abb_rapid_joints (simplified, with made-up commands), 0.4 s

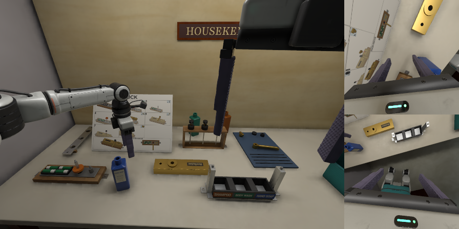R joints 144 9 -105 77 -37 98 -115, 374 -11 392, 0 0 -100, 0 -100 0, 128. L joints 102 57 -108 74 99 -85 -19, 526 430 95, 0 0 -100, -57 -82 0, 78. Torso joints 361. Base. Camera 153 40 519, 80 38 -45, 43 -90 0
T_ROB_R: MoveAbsJ [144.0,9.3,-105.4,77.4,-37.4,98.3,-115.5], v10, fine, tool0;
T_ROB_R: g_MoveTo 128.0;
T_ROB_L: MoveAbsJ [102.3,56.8,-108.0,73.7,98.7,-84.8,-19.4], v10, fine, tool0;
T_ROB_L: g_MoveTo 77.5;
Set_torso [360.6];
Set_base [0.0,0.0,0.0];

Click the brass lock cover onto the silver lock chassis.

T_ROB_R: MoveAbsJ [144.0,9.3,-105.4,77.4,-37.4,98.4,-115.5], v10, fine, tool0;
T_ROB_L: MoveAbsJ [99.5,46.3,-105.4,75.1,98.7,-83.4,-20.9], v300, fine, tool0;
Set_base [0.2,-0.1,0.0];
